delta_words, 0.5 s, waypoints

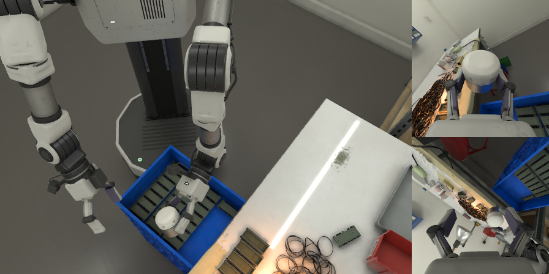R -249 815 226, 39 77 -51, 13 50 85, 96. L -103 892 225, -49 19 -85, -66 56 50, 61. Camera 988, -1 88 48, 100 1 0

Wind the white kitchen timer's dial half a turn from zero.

R right 0 tipaway 0 close 1 L right 124 up 3 away 50 tipaway 3 ccw 13 tipleft 8 close 10
